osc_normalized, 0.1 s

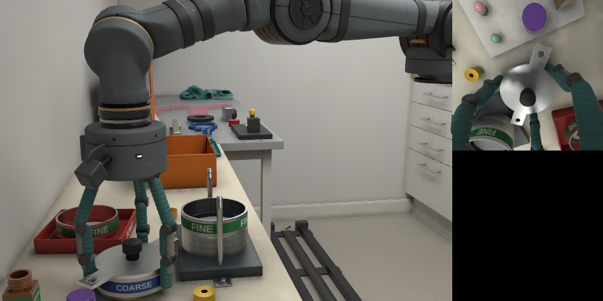R 716 136 19, 0 1 -100, 94 34 0, 98. Camera 663 745 325, -12 -97 -23, -99 12 -1

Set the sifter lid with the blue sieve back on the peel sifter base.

[0.000, 0.000, 0.041, -0.001, 0.002, 0.007, -0.42]
